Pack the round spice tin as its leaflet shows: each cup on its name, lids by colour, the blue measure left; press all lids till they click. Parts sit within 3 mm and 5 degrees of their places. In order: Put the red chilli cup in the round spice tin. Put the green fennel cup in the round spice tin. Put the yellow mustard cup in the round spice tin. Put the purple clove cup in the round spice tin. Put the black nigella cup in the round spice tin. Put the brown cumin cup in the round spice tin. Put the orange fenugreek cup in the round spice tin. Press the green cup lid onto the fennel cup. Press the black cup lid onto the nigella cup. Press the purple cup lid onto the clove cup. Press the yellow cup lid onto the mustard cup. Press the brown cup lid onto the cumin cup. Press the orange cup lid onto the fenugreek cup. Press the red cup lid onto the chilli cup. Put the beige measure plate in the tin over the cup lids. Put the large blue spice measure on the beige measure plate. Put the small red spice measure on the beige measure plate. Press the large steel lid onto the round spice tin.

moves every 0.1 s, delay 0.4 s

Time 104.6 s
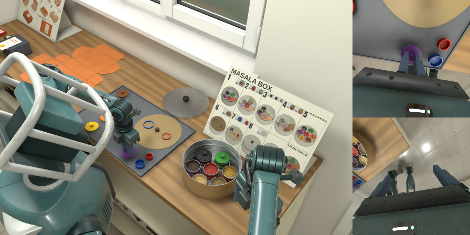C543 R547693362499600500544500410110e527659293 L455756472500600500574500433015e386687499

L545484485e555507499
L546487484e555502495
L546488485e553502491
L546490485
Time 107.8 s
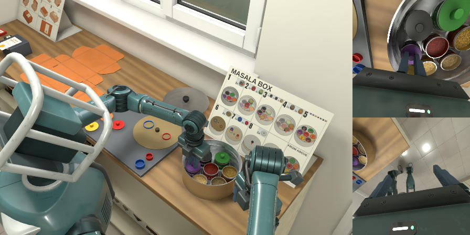C543 R547693362499600500544500410110e527659293 L517751451500600501574500433015e452702487

L500500500
hold
hold
hold
L500500500500500500513
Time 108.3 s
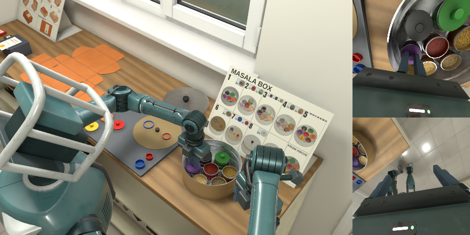C543 R547693362499600500544500410110e527659293 L517751451500600501574500433015e452702487

hold
hold
hold
hold
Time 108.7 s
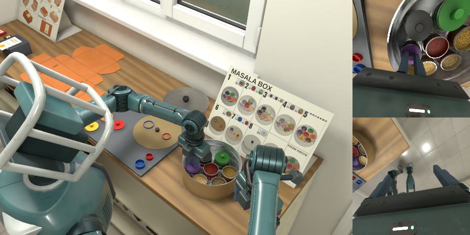C543 R547693362499600500544500410110e527659293 L517751451500600500574500433015e452702487

L500489500
L500475500
L499462501
L497455502
L488460507e493474510
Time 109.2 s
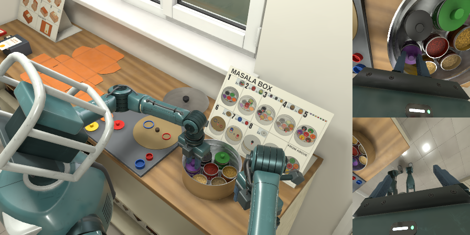C543 R547693362499600500544500410110e527659293 L517751451500600500574500433028e452702487

L477471513e480475517
L465483520
L457494524
L453503526
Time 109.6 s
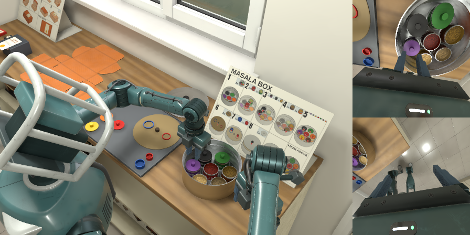C543 R547693362499600500544500410110e527659293 L517738452500600500574500433028e453696488

L452508527
L453510527
L453510527
L452510527
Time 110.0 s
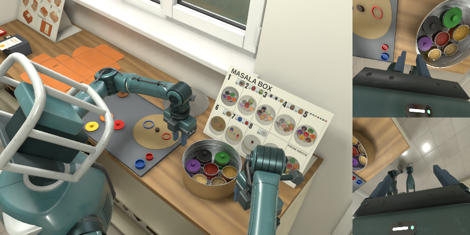C543 R547693362499600500544500410110e527659293 L502727460501600500574500433028e439689496

L452510527
L453510526
L453510526
L453510527
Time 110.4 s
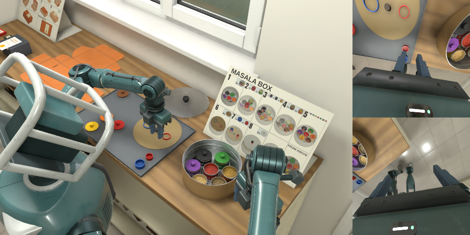C543 R547693362499600500544500410110e527659293 L481731471501600500574500433028e414690502

L453509527
L453509527
L453510527
L453512527
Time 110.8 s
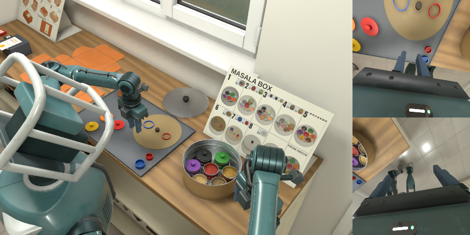C543 R547693362499600500544500410110e527659293 L460735483501600500574500433028e387685499

L453513527e467486472
L455514526e474489475
L458516524e481489479
L465515519e488492485
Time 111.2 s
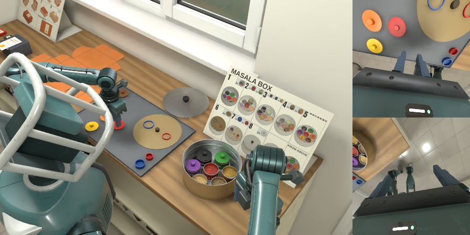C543 R547693362499600500544500410110e527659293 L439739495500600500574500433028e365675489

L475513514
L486508508
L495503503
hold
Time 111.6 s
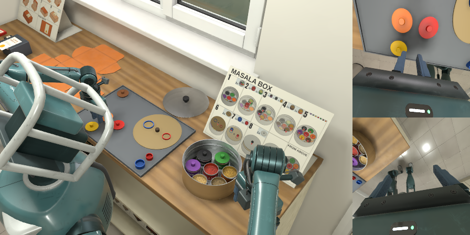C543 R547693362499600500544500410110e527659293 L419746506500600500574500433028e353669477

hold
hold
hold
hold
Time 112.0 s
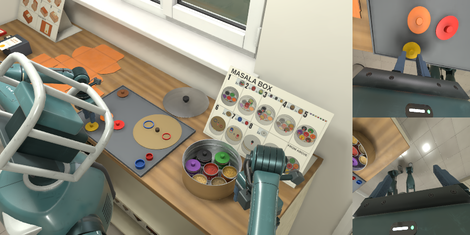C543 R547693362499600500544500410110e527659293 L412749510500600500574500433028e351668475

L501500500
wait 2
L500509498
L499519497
L499519498
L500514500
L500508500
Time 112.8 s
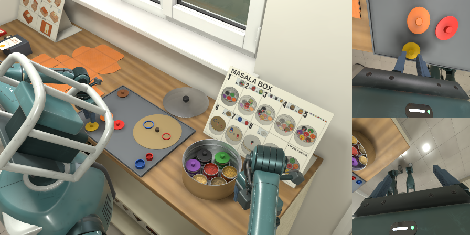C543 R547693362499600500544500410110e527659293 L412749510500600500574500433028e351668475

L500505500
hold
hold
hold
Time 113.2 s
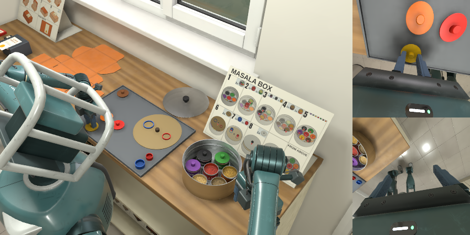C543 R547693362499600500544500410110e527659293 L412757509500600500574500433028e353668477

L500500500500500500472
hold
hold
hold
hold
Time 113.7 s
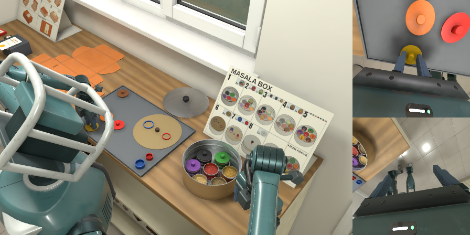C543 R547693362499600500544500410110e527659293 L412758509500600500574500433028e354668478

hold
L501493499
L504480497
L513471491
L524470484e502504503
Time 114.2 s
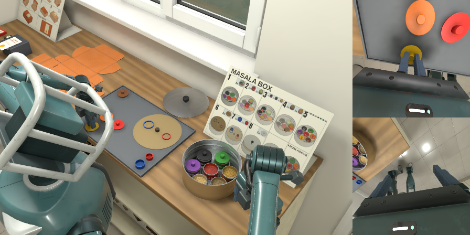C543 R547693362499600500544500410110e527659293 L412758509500600500574500433015e354668478

L534475477e508509511
L540483473
L543489471499500500500
L544493470
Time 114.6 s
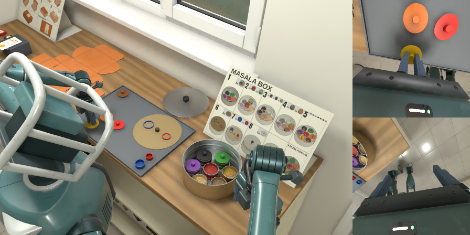C543 R547693362499600500544500410110e527659293 L415750507500600501574500433015e352667476

L544495470
L544496470
L544495470
L544495470
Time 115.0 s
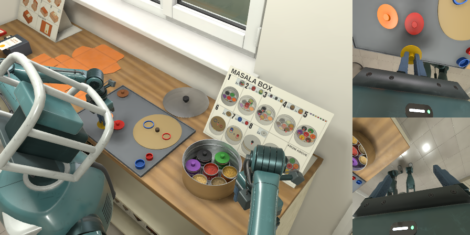C543 R547693362499600500544500410110e527659293 L431742496500600500574500433015e359672484

L544495470
L544495470
L544495470e560515508
L544495470
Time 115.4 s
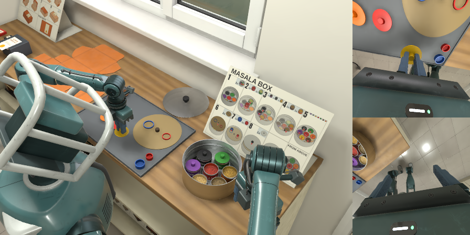C543 R547693362499600500544500410110e527659293 L451740483500600500574500433015e378681496

L544495470
L543496470
L544495470
L544495470
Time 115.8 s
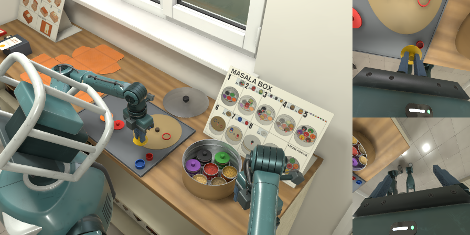C543 R547693362499600500544500410110e527659293 L471738470500600500574500433015e404690502

L544496470
L544496470
L543497470
L542499471
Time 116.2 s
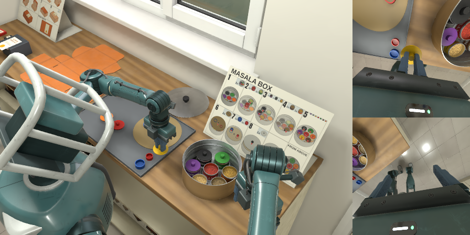C543 R547693362499600500544500410110e527659293 L490735457500600500574500433015e430694499

L536502476e533495475
L527505482
L516505489
L507502496
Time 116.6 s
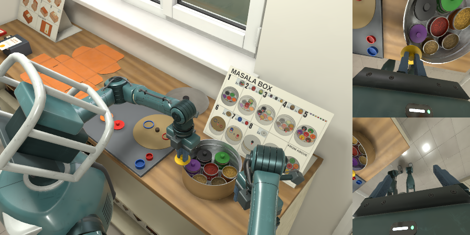C543 R547693362499600500544500410110e527659293 L510734444499600500574500433015e452695488

hold
hold
hold
hold
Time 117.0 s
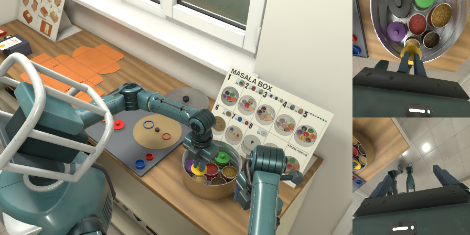C543 R547693362499600500544500410110e527659293 L522735435500600500574500433015e463694479

hold
L499501500
hold
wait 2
L500511500
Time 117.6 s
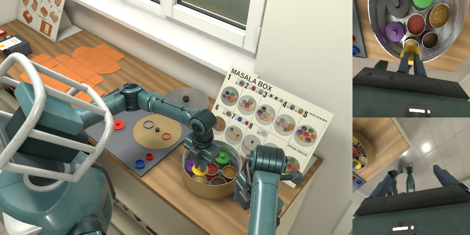C543 R547693362499600500544500410110e527659293 L522735435500600500574500433015e463694479

L500523500
L500528501
L501526500
L500520500
L500515500
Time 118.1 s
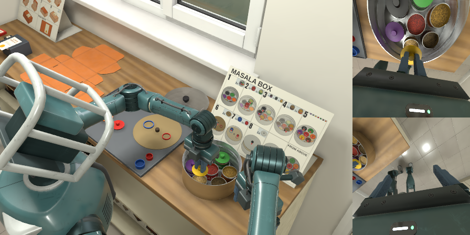C543 R547693362499600500544500410110e527659293 L522737435500600500574500433015e463695479

L500512500
L500513500
L500516500
L500519500
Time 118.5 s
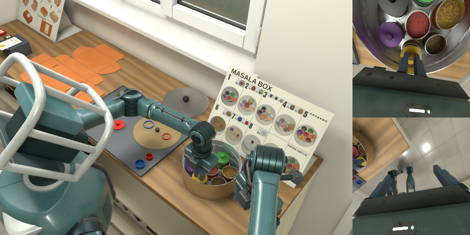C543 R547693362499600500544500410110e527659293 L522748435500600500574500433015e462700479

L500520500
L499519500
L499511500
L499504500
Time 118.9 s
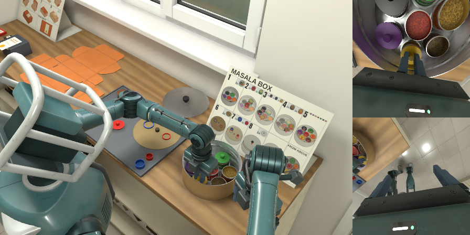C543 R547693362500600500544500410110e527659293 L522751435501600500574500433015e462702479

L500502500
hold
hold
hold
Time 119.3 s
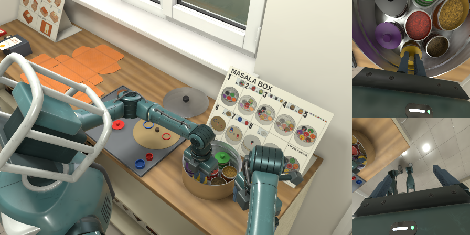C543 R547693362500600500544500410110e527659293 L522751435501600500574500433015e462702479

L500500500
hold
hold
hold
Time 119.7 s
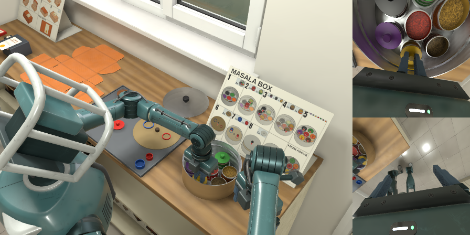C543 R547693362499600500544500410110e527659293 L522751435500600500574500433015e462702479

L500500500500500500513
hold
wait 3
L499490501
L498477503
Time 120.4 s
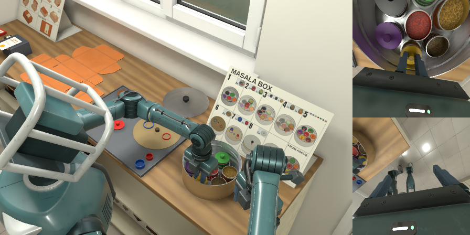C543 R547693362499600500544500410110e527659293 L522751435500600500574500433024e462702479

L493470510
L487470520
L480478532
L474487541
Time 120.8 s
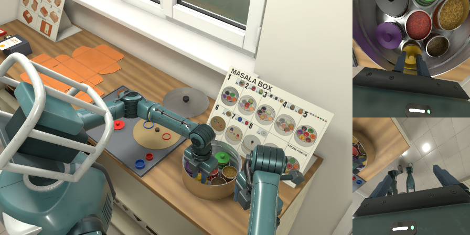C543 R547693362499600500544500410110e527659293 L522749435500600500574500433028e462701479

L471496544
L471501545
L471503545e458495521
L471504546
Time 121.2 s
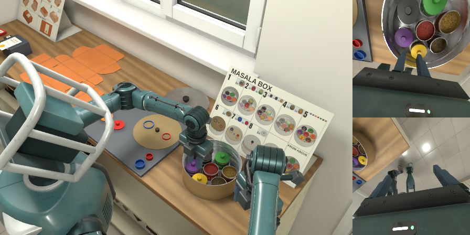C543 R547693362499600500544500410110e527659293 L517737444500600500574500433028e456696485

L471503546
L471503545
L471504545
L471504546
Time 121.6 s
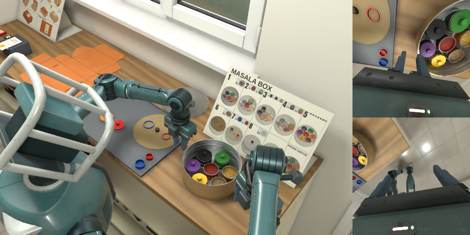C543 R547693362499600500544500410110e527659293 L504736464500600500574499433028e437695496

L471503546
L471504545
L471503545
L472503546
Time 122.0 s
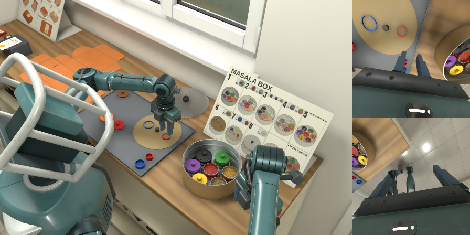C543 R547693362499600500544500410110e527659293 L490738484500600499574499433028e418693501

L471504546
L471504545
L471503545
L471503546
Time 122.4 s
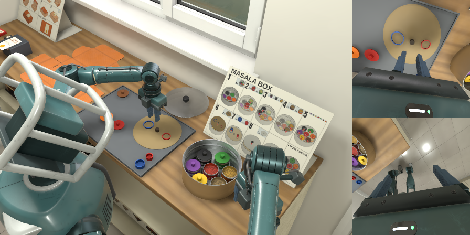C543 R547693362499600500544500410110e527659293 L477739504500600499574499433028e403691502

L471504546
L471504545501500501500
L471505545
L472507545e503499501
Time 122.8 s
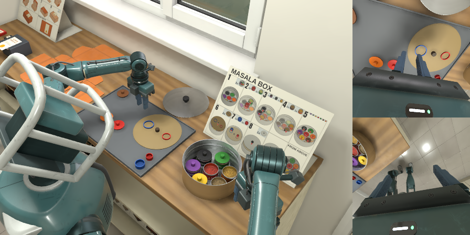C543 R547693362499600500544500410110e527659293 L464741524500600499574499433028e393688501

L473510544e508500502
L474512542
L479513533
L486512523
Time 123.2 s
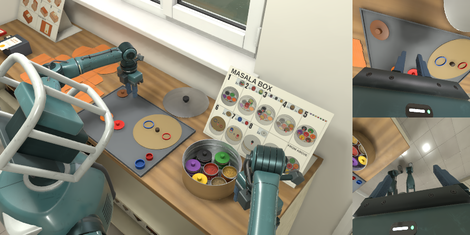C543 R547693362499600500544500410110e527659293 L451742544500600499574500433028e391687500

L493508513
hold
L500500500
hold
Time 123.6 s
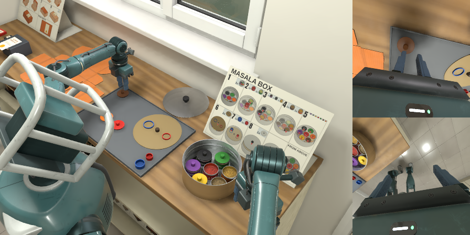C543 R547693362499600500544500410110e527659293 L440747561500600499574499433028e395689501

L500500500
L501508500
L501517499
L501519498
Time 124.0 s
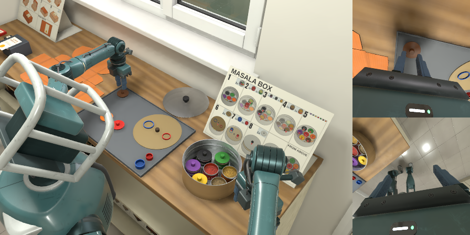C543 R547693362499600500544500410110e527659293 L438749564500600500574500433028e398690502

L500515499
L500510500
L500506500
hold
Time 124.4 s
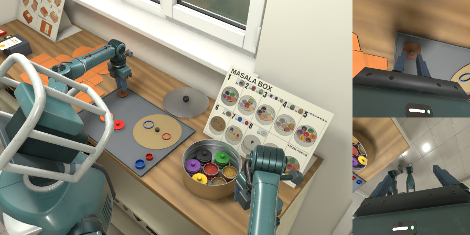C543 R547693362499600500544500410110e527659293 L438752564500600500574500433028e398691501

hold
L500500500500500500472
hold
hold
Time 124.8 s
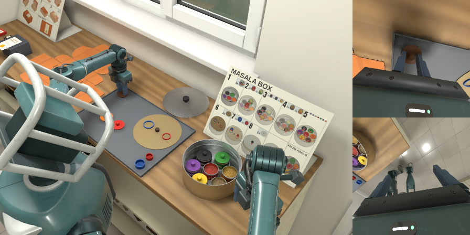C543 R547693362499600500544500410110e527659293 L438758564500600500574500433028e399692501

hold
hold
L502490498
L505476494
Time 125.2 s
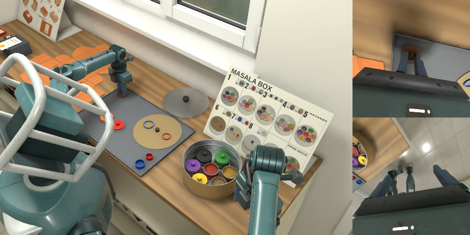C543 R547693362499600500544500410110e527659293 L438758564500600500574500433016e398692501

L511469485
L519470474
L526477465
L529485461
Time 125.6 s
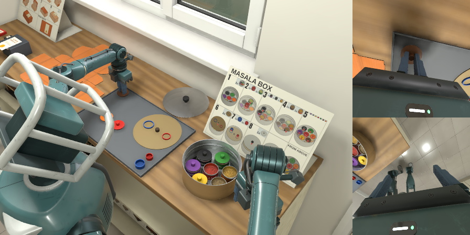C543 R547693363499600500544500410110e527659293 L439755563500600500574500433015e398692501

L531491459
L532494457
L532495457
L532495457e510499502
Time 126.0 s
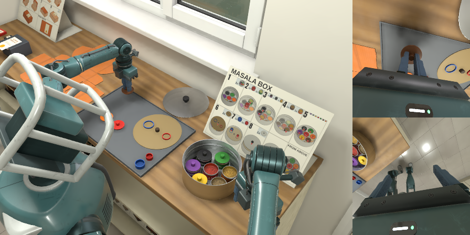C543 R547693362499600500544500410110e527659293 L448743551500600501574501433015e393688501

L532495457
L532494458
L531495458
L532495458
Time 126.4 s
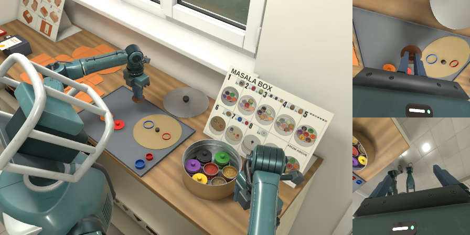C543 R547693362499600500544500410110e527659293 L460740535499600501574501433015e394688501

L532495458
L532495458
L531495457e531501499
L531495458e534501497
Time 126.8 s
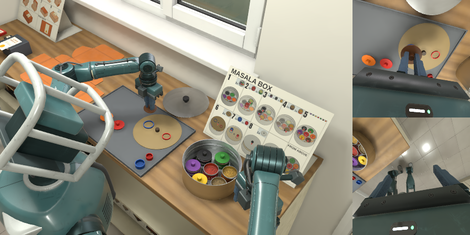C543 R547693362499600500544500410110e527659293 L476738514499600500574501433015e401689502

L532494458
L532495458
L532495458499500499500
L532495457
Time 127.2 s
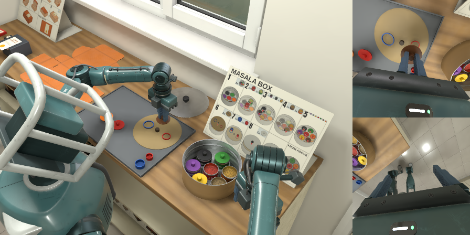C543 R547693362499600500544500410110e527659293 L490736495499600500574501433015e415691502

L531494458
L531495458e539498482
L532495458e539496479
L532496458e540496475
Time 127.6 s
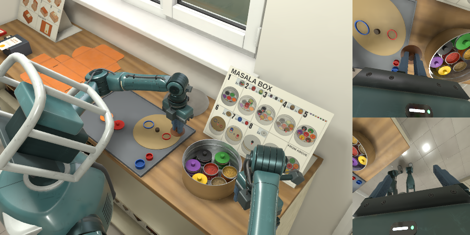C543 R547693362499600500544500410110e527659293 L504734477500600500574500433015e432693498

L532497458
L531500458
L530503459
L529507461
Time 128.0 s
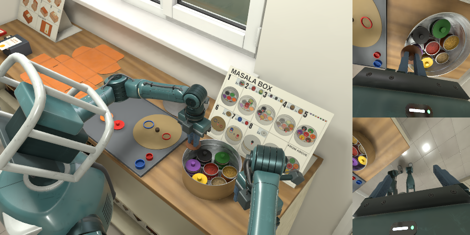C543 R547693362499600500544500410110e527659293 L519731458500600500574500433015e450693490

L524509469
L516510478
L508507488
L503502496
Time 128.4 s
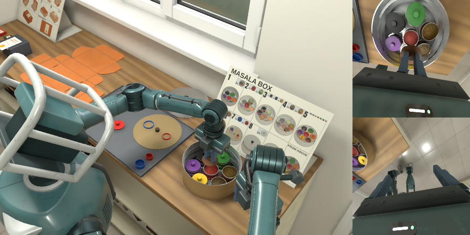C543 R547693362499600500544500410110e527659293 L531731442500600500574500433015e466692477

hold
hold
L500512500
L500523500
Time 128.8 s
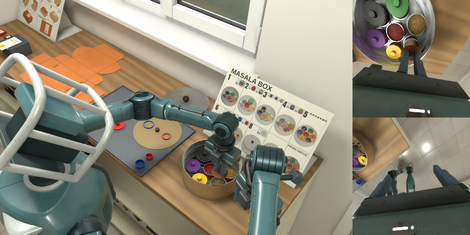C543 R547693362499600500544500410110e527659293 L539735432500600500574500433015e474693467

L500528500e498510500
L500526500
L500521500
L500515500
L500512500
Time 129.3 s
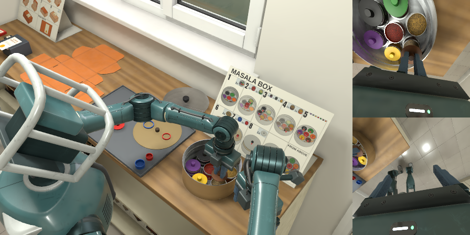C543 R547693362499600500544500410110e527659293 L539740432500600500574500433015e473695467

L500512500
L499515500
L499519500
L500519500
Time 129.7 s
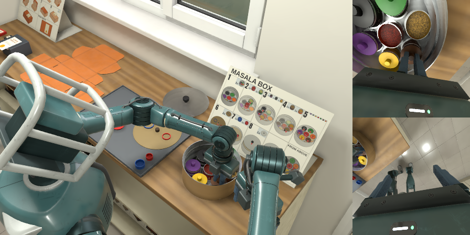C543 R547693362499600500544500410110e527659293 L539750432500600500574500433015e473699466

L499518500
L499511500
L499503500
L499502500
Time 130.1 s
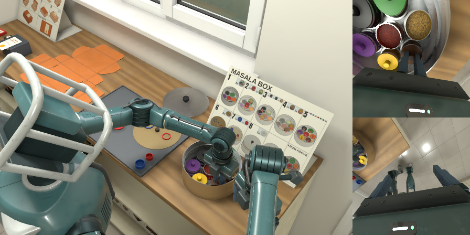C543 R547693362500600500544500410110e527659293 L539751432501600500574499433015e472700466

hold
hold
hold
L500500500500500500500
